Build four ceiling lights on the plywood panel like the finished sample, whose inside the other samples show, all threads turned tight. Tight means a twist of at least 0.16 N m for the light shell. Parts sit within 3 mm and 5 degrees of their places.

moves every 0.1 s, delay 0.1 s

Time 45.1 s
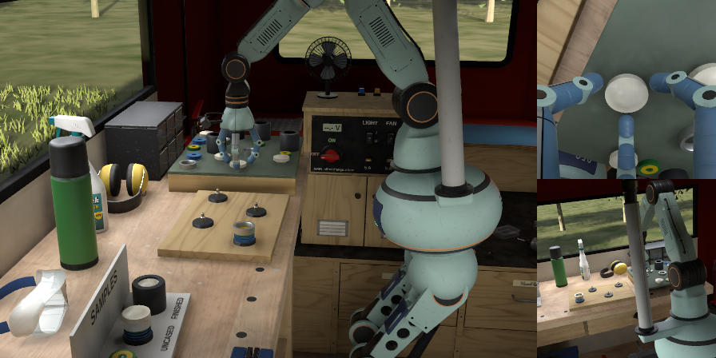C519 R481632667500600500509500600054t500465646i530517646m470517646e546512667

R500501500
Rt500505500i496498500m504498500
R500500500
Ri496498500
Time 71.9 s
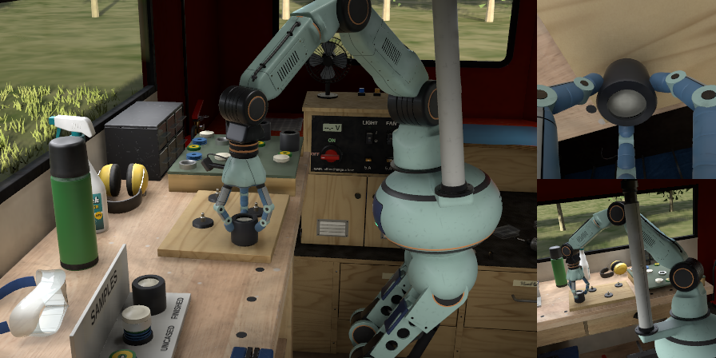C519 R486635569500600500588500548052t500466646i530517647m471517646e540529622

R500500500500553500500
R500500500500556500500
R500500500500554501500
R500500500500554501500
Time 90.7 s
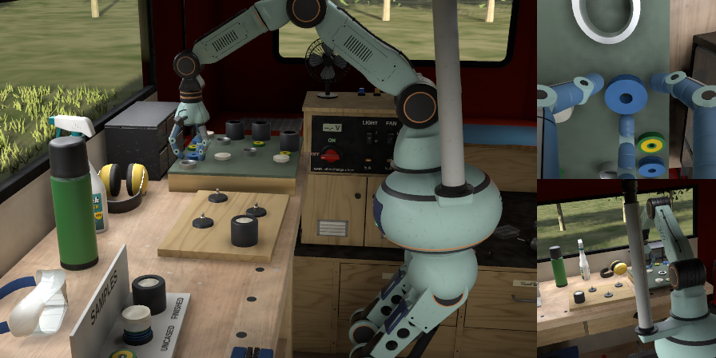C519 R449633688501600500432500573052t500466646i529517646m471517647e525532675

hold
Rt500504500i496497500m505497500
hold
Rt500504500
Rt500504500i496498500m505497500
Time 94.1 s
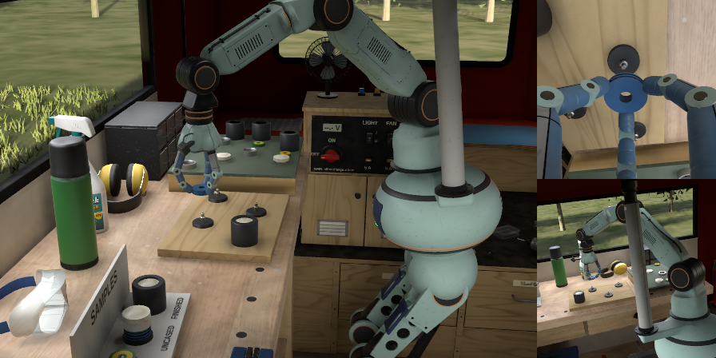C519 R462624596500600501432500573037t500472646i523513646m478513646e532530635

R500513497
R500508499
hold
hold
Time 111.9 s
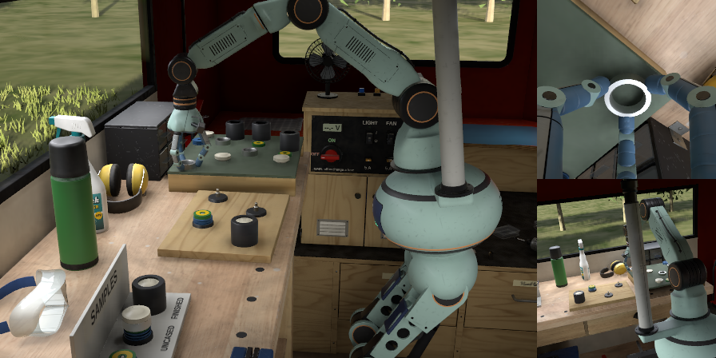C519 R446633668500600500400500498040t500473647i526514646m476514646e524532667

R503474489
R506472476
R509475463
R510481455
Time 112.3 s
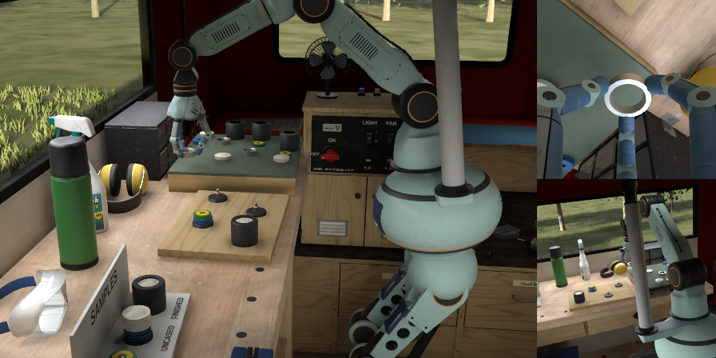C519 R447622663500600500400500498040t500473647i526514646m476514646e528527664

R510488452
R510493451
R511496450
R512499449
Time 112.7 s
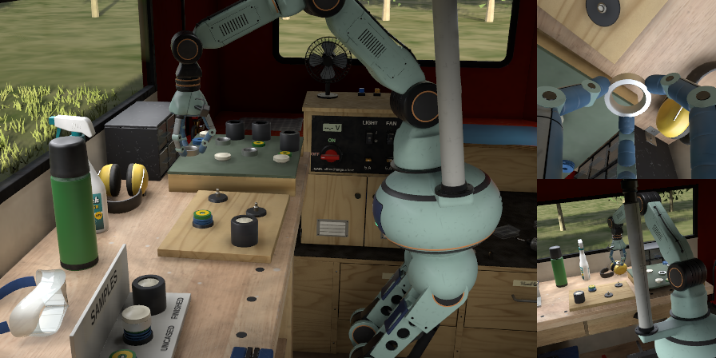C519 R452616642500600500400500498040t500473647i526514646m476514646e532524656

R512500449
R511502449
R511505450
R511509450
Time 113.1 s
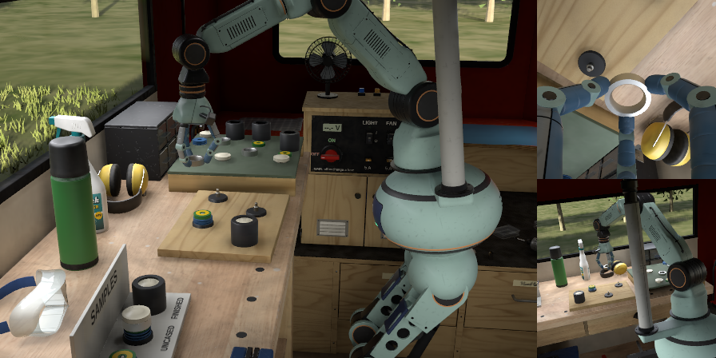C519 R457616620500600501400500498040t500473647i526514646m476514646e533524647

R510513453
R509519459
R507524466
R505525478
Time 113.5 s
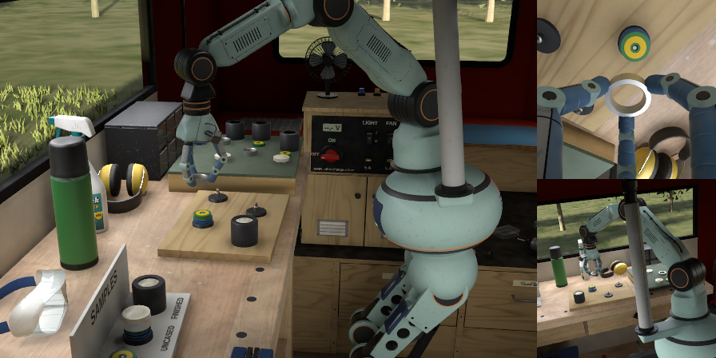C519 R461622599500600501400500498040t500473647i526514646m476514646e532529637

R502521490
R501514497
R500510500
R500505500
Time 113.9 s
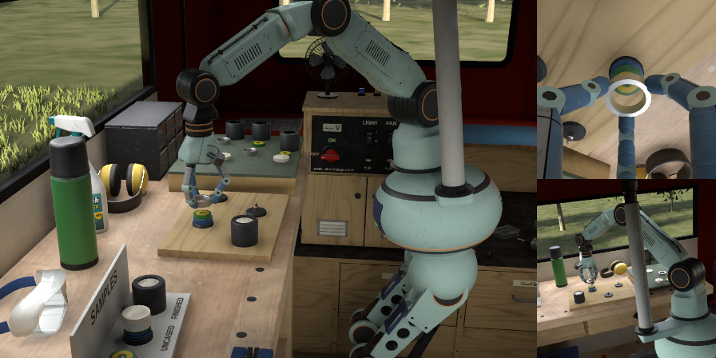C519 R462631593500600500400500498040t500473647i526514646m476514646e530533633

hold
hold
hold
R500502501
R501504501
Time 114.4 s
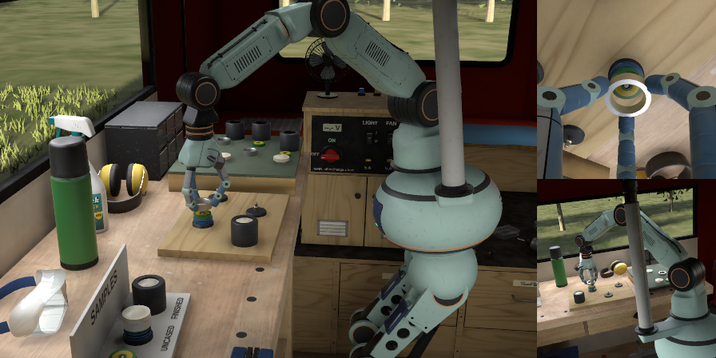C519 R462632593500600500400500498040t500473647i526514646m476514646e530533633

R501506500
R500507500
R500506500
R500505500
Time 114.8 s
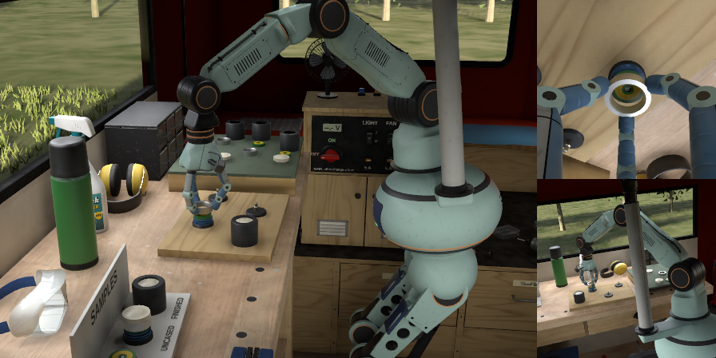C519 R462635593500600500400500498040t500473647i526514646m476514646e529534633

R500505500
R500504500
R500502500
R500501500
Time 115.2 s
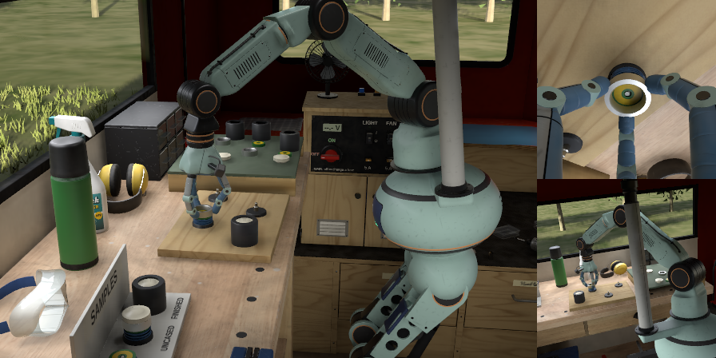C519 R462637593500600500400500498040t500473647i526514646m476514646e529535633

hold
Ri489495496m509494497
Rt500506498i492496497m507495498
Rt500502499i497498499m502498499
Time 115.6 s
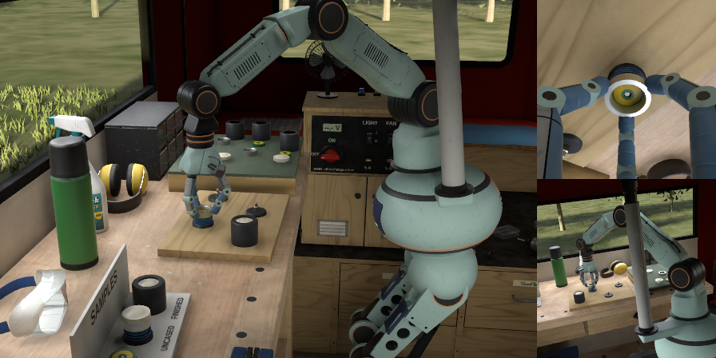C519 R462637593500600500400500498040t500473647i525515646m476514646e529535633

Rt500499500i501500500m500501500
Rt500497500i503501500m498502500
Rt500495500i505502500m496503500
Rt500493500i506503500m495503500
Rt500495500i503502500
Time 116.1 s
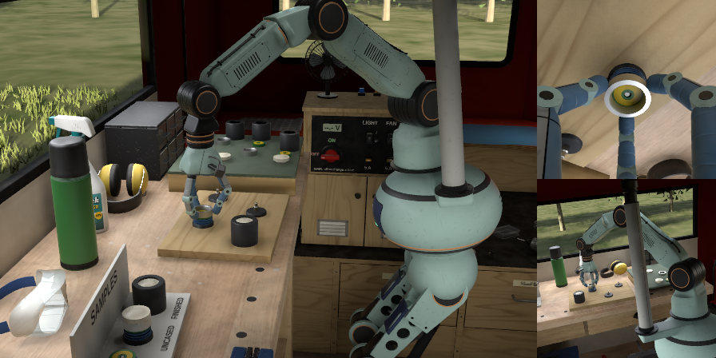C519 R462637593500600500400500498045t500470647i527516646m474515647e529535633

Rm498501500
R500499500i499500500
R500494500
R500487501t500501500m501499500
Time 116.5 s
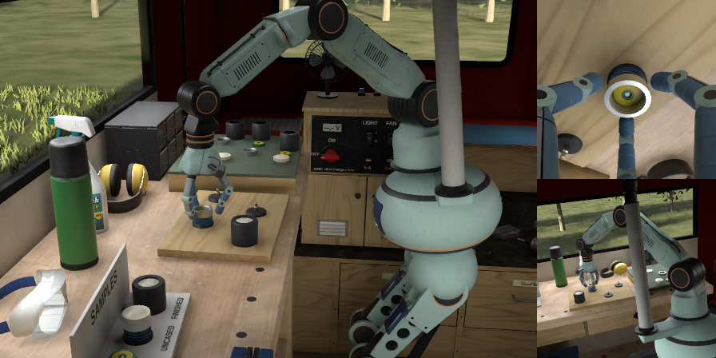C519 R462637593500600500400500498055t500465647i531518646m470518647e529535633

R502477504
R505468510
R512467523
R520472536
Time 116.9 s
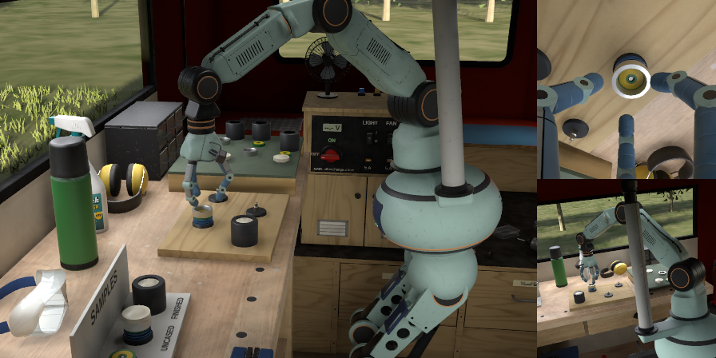C519 R463627595500600500400500498053t500466647i530518646m470517647e532530635

R524479545
R525486548
R525492548
R526494549
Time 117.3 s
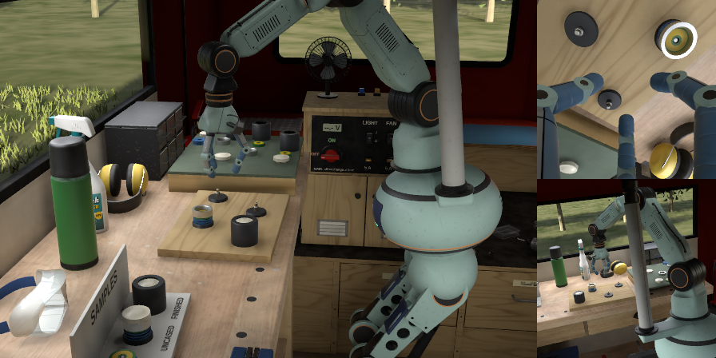C519 R473618613499600499400499498053t500466647i530518646m471517647e543516647

R526497550
R526498551
R526500551
R526501549
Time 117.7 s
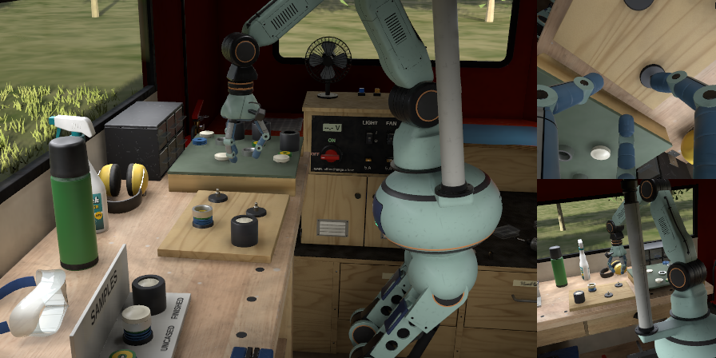C519 R484616632499600499400499498053t500466647i530518646m471517647e555507657

R526502549
R526503550
R526504549
R526506549
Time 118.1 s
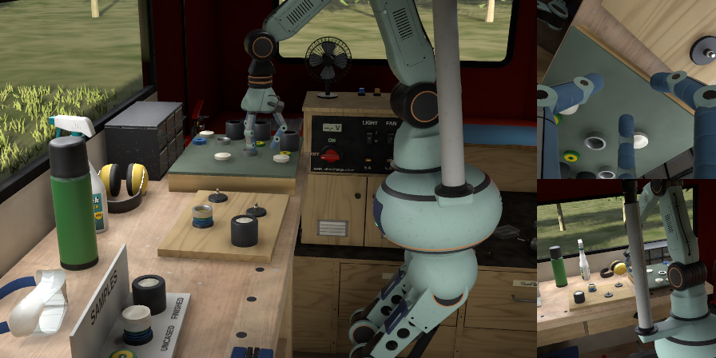C519 R495617654499600499400499498053t500466647i530518646m471517647e566502664

R524511546
R521515542501500499500
R514517528
R508518516
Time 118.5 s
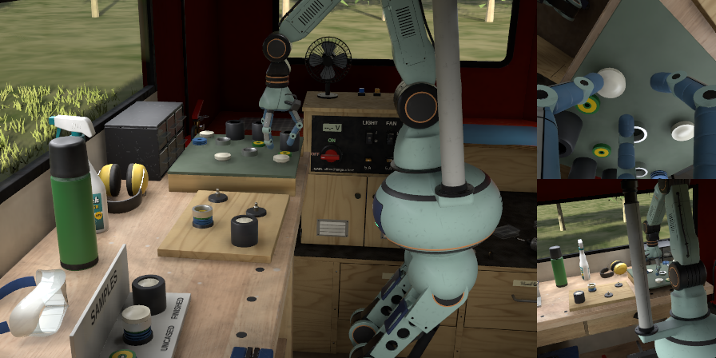C519 R508621676500600499400500498053t500466647i530518646m471517647e572501668

R503515506
R501509502
R500504500
hold
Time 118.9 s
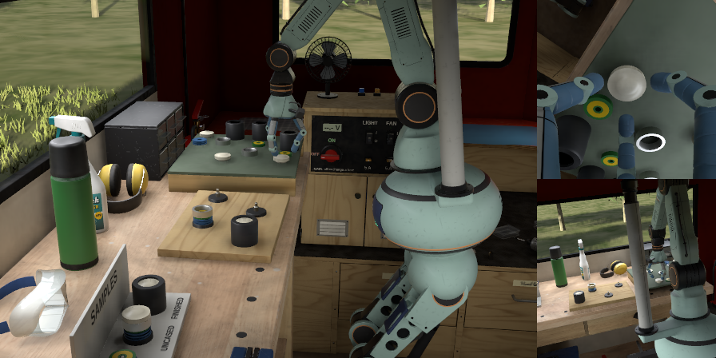C519 R510627680500600500400500498053t500466647i530518646m471517647e569502669

hold
R500503500
R500506499
R500509499
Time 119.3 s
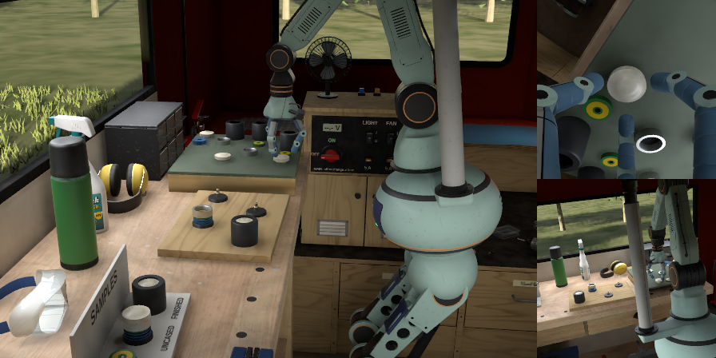C519 R510628680500600500400500498053t500466647i530518646m471517647e568502669

R500511499
R500509500
R500506500
hold
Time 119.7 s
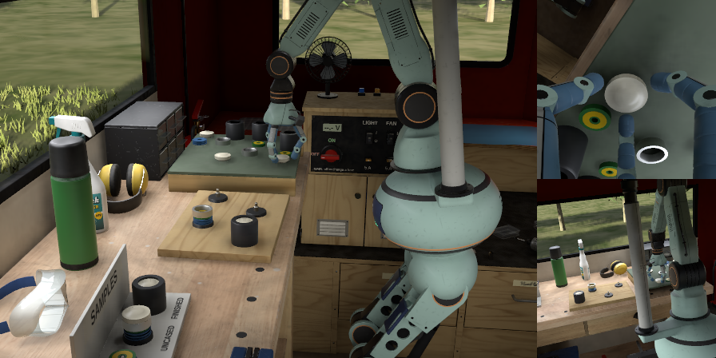C519 R510632680500600500400500498053t500466647i530518646m471517647e565503669

hold
Rt500505500i496498500m505498500
hold
Rt500505500i496498500m505497500
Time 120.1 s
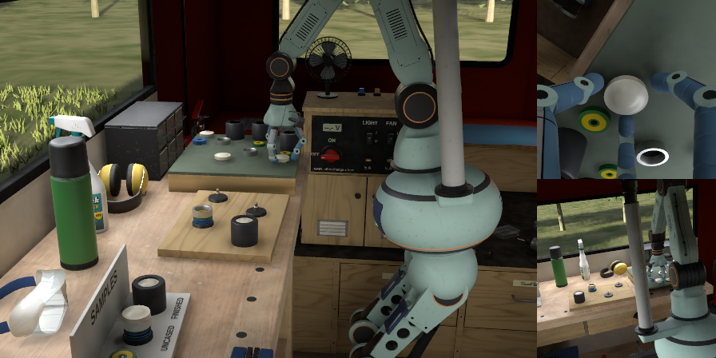C519 R510633680500600500400500498051t500467647i530517646m471516647e564503670

Rt500505500i496498500m505497500
Rt500505500i496498500
Rt500500499i499499500m500499500
Rt500504499i496497499m505497498
Rt500507497i492495497m509494496
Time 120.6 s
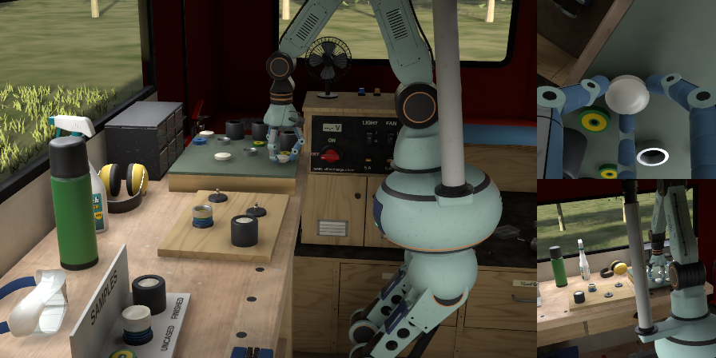C519 R510633680500600500400500498042t500472647i526515647m476515647e564503670

R500500500t500509497i490494496m512493495
R500495500t500508497i491495496m509494496
R500488499t500507498i492495497
R497479493i491495497m510494497
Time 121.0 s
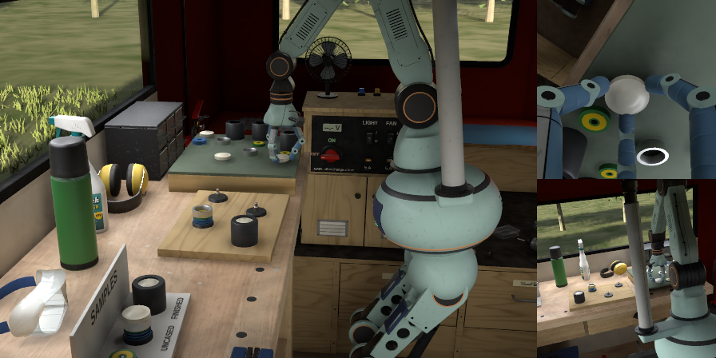C519 R510632680500600500400500498040t500472646i525515646m477514646e565503669

R492472485t500508497i490494496m511493496
R485473473t500509497
R479478462
R476484455
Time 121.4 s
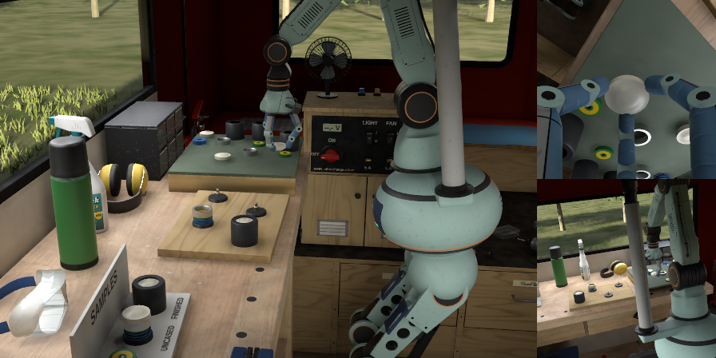C519 R506621673500600500400500498040t500472646i525514646m477514647e571501667

R475489452
R474493451
R474496451
R474498451
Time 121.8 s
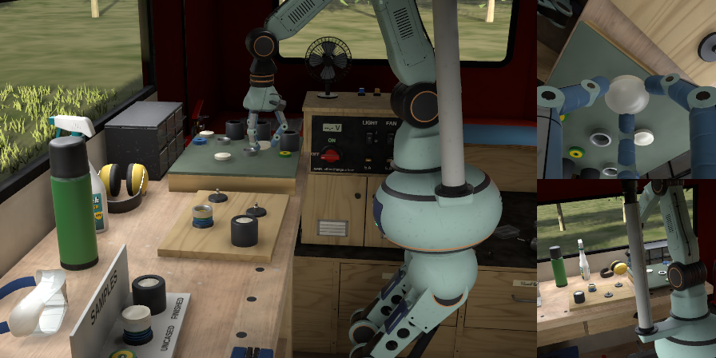C519 R495616653501600501400501498040t500472646i525514646m477514647e565503663

R474500452
R474501452
R474502452
R474503452
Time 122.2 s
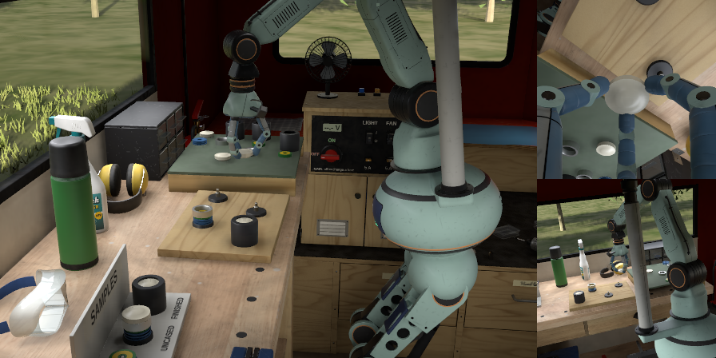C519 R484615632501600501400501498040t500472646i525514646m477514647e554508656

R474504451
R475507452499500501500
R475509453
R477513457
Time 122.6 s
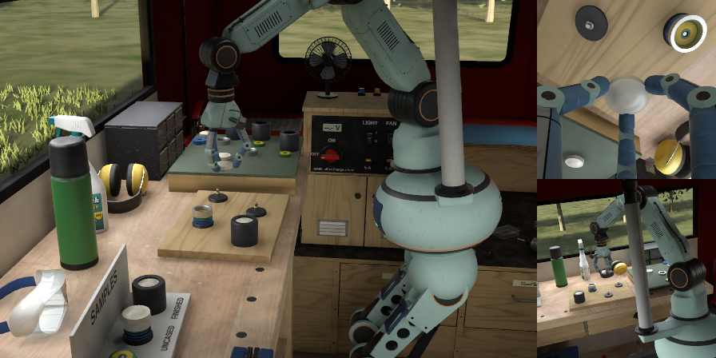C519 R472617611501600501400501498040t500472646i525514646m477514647e542517645

R479518461
R485521472
R491520485
R496515494
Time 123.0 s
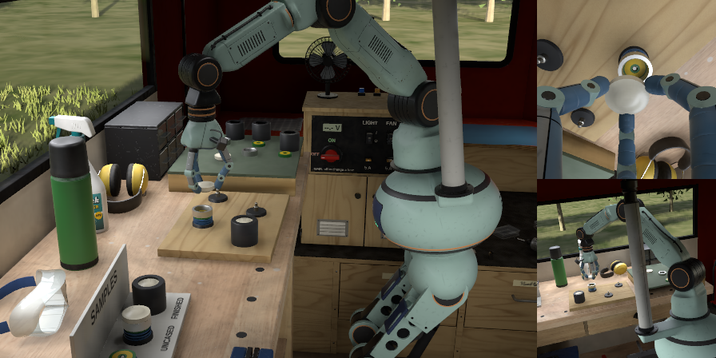C519 R463624595501600501400501498040t500472646i525514646m477514647e532529635

R499510499
R500506500
hold
hold
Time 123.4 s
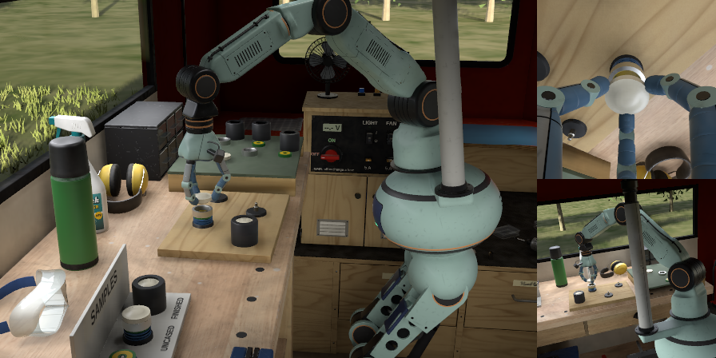C519 R462629593500600500400500498040t500472646i525514646m477514647e531532634

hold
R500503501
R500506501
R500507501
R500507500
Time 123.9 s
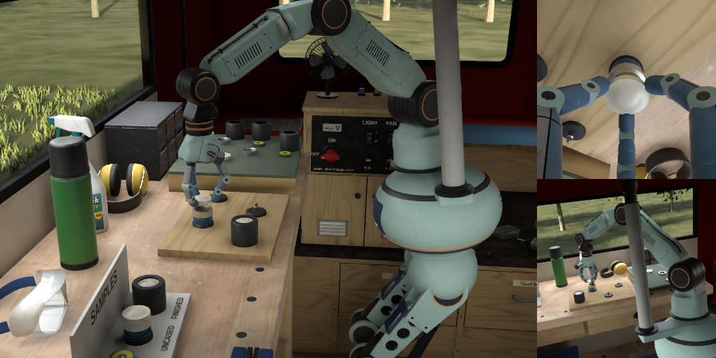C519 R462630593500600500400500498040t500472646i525514646m477514647e530532634

R500507500
R500506500
R500505500
R500504500
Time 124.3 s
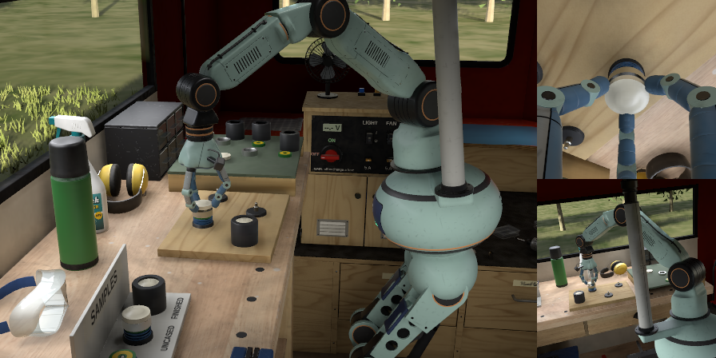C519 R462633593500600500400500498040t500472646i525514646m477514647e530533633

R500502500
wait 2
Rt500505499i495497499m506496498
Rt500499500i499500500m501500500
Rt500498500i502501500m498501500
Rt500496500i503502500m496502500
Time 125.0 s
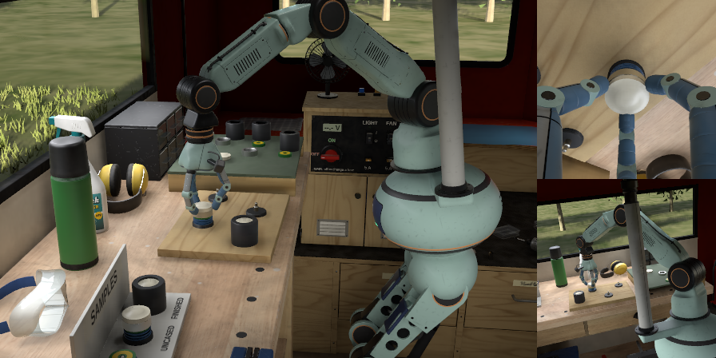C519 R462634593500600500400500498042t500471647i526515647m476514647e529534633

Rt500495500i505503500m494503500
hold
Ri501501500
hold
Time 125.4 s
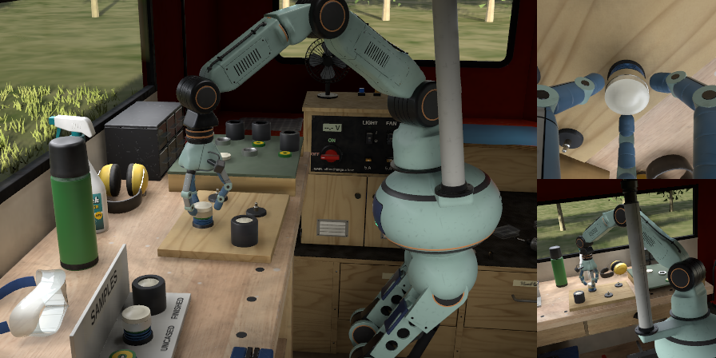C519 R462634593500600500400500498053t500466647i530518647m470517647e529534633

R500497500
R500492500
R501484502500499500500t500493500i506503500m494503500
R503476506500498500500
R508473517500495500500
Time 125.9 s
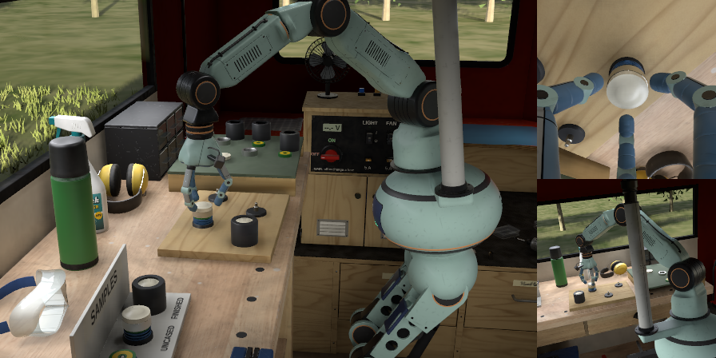C519 R462631594500600500400500497056t500464647i531518647m469518647e530532634

R514475531500490500500
R518481541500487500500
R521486546501486499500
R521491548501485499500
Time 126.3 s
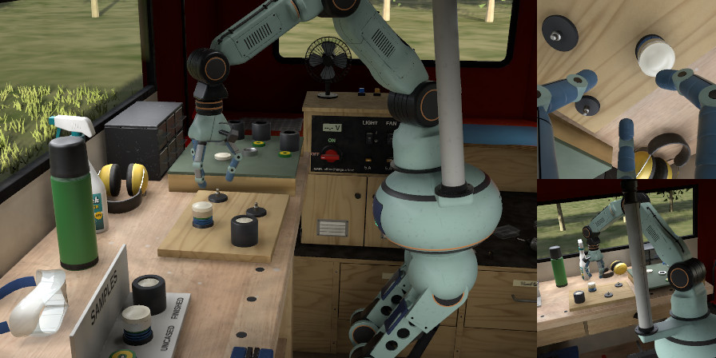C519 R468620606499600499401499484066t500459647i535520647m464520647e538521642

R521493548500485499500
R522495548500485499500
R522496549501484499500
R522498549501484499500
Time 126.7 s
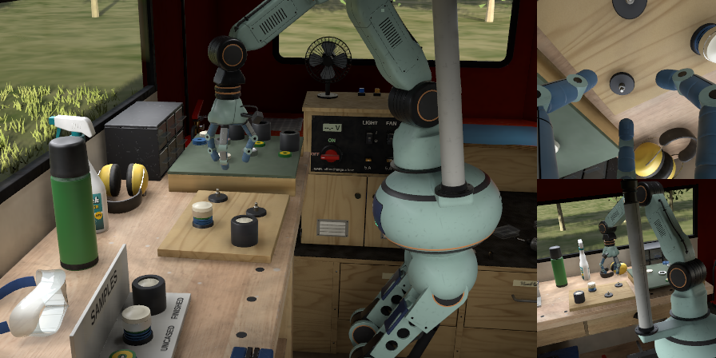C519 R478617627500600499407499462067t500459647i536521647m464520647e549511653

R522499549501485499500
R522499549501485500500
R522499549501485500500
R522500549501485499500
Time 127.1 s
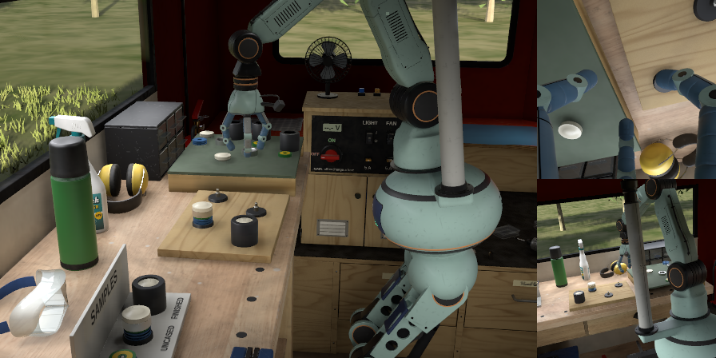C519 R488616648500600499419499441067t500459647i536521647m464520647e559505662

R522500549501484499500
R521500549501485499500
R521500549501485499500
R522501549501485499500
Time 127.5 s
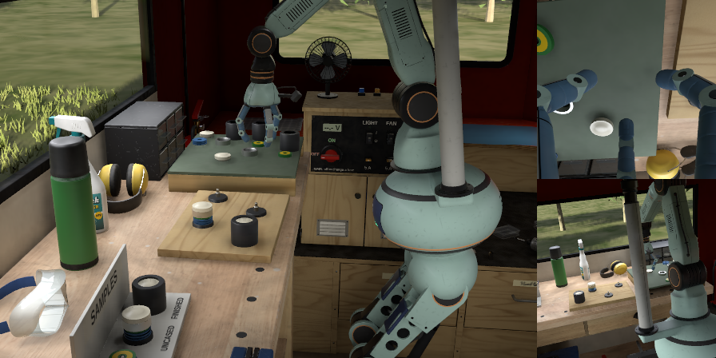C519 R498616669500600499435499424067t500459647i536521647m464520647e568502667

R522501550501485500500
R522501549501484500500
R521500548501484499500
R520501545501486499500
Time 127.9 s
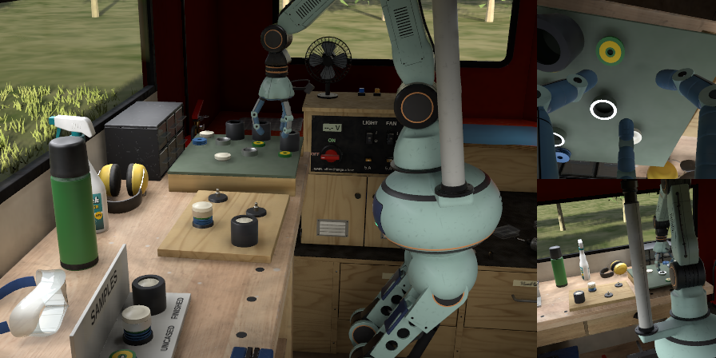C519 R508616690499600499455499411067t500459647i536521647m464520647e573500670

R517502540501488499500
R513502530501491500500
R509503521501494500500
R505505512501496499500
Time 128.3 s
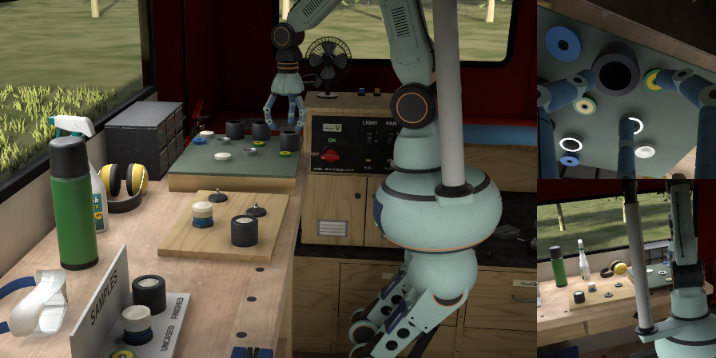C519 R515617707500600499472499404067t500459647i536521647m464520647e574500672

R501506505
R500505501
hold
hold
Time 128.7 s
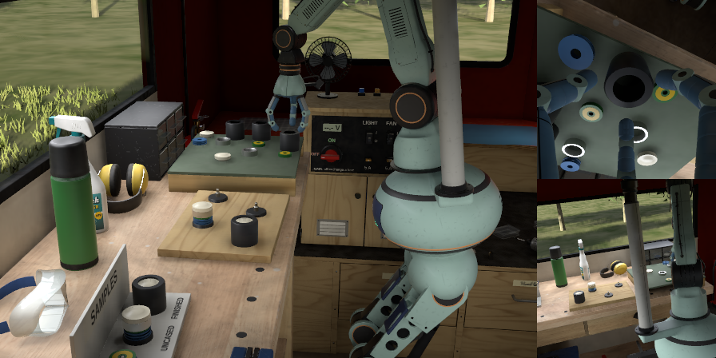C519 R517619710500600500475500403067t500459647i536521647m464520647e572501673

hold
R499504499
R499508498
R500513498
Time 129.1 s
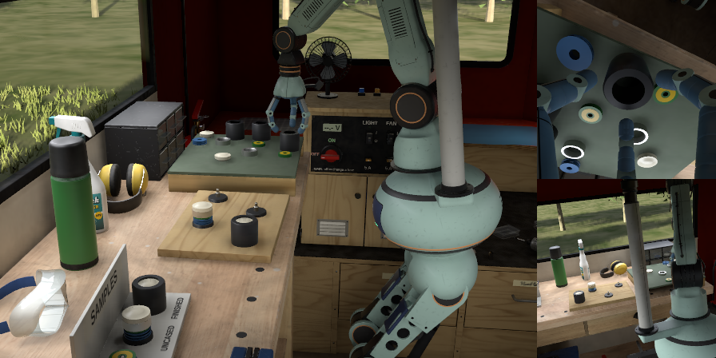C519 R517620710500600500475500403067t500459647i536521647m464520647e572501674

R500514499
R500512500
R500507500
R500503500
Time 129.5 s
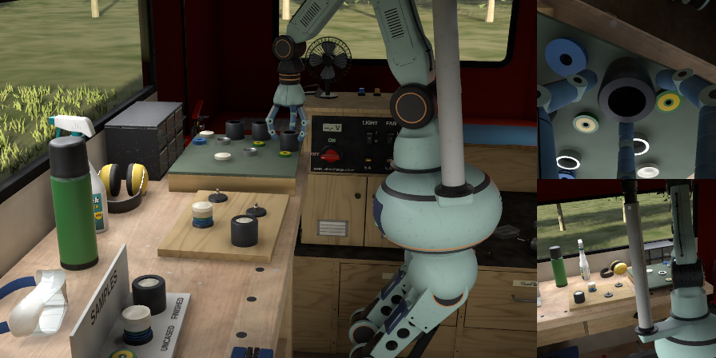C519 R517626710501600500475500403067t500459647i536521647m464520647e569502675

R500501500
hold
Rt500505500i496498500m505497500
hold
Rt500506500i496498500m505497500
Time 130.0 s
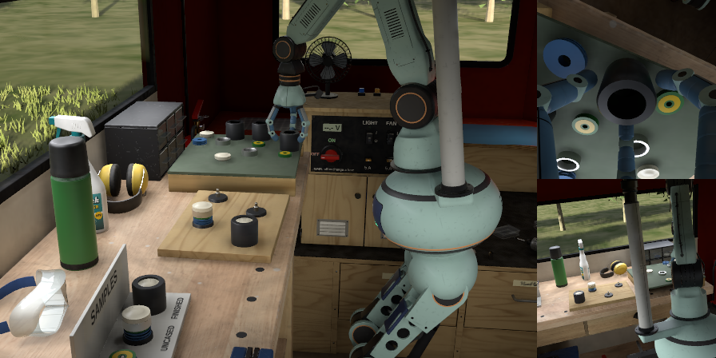C519 R517626710500600500475500403065t500460647i535520647m465520647e568502676

Rt500506500i496497500m505497500
Rt500506500i496497500m505497500
Rt500501500i499500500m502499500
Rt500505498i494496498m507496497
Rt500510497i488493496m513492495
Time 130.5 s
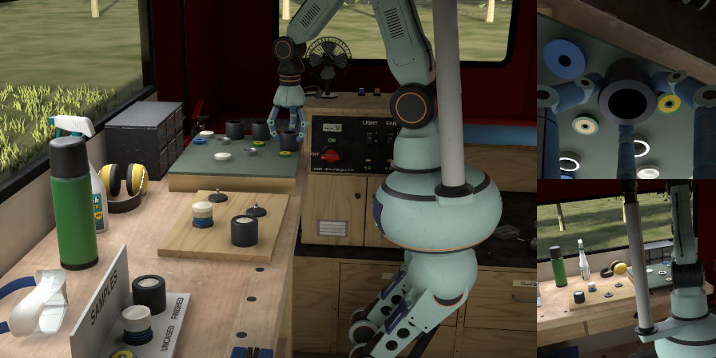C519 R517626710500600500475500403055t500466647i531518647m470518648e568502676

R500499500t500514495i484491494m517490493
R500494500
R499488498
R497480492500496500500
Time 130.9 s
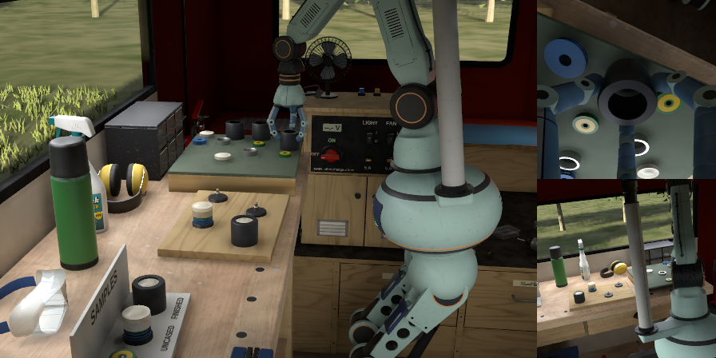C519 R517625710500600500475500403052t500467646i530517646m471517647e569502675

R493474484500491500500
R489476474500487500500
R485482467499484500500
R484487465499482500500
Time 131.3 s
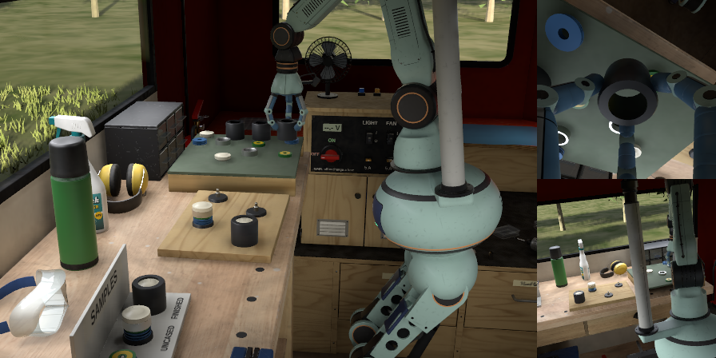C519 R514615703500600501487501401052t500467646i530518646m471517647e575500671

R483490464499481500500
R483493464499481500500
R484495464499482500500
R484496465500482500500
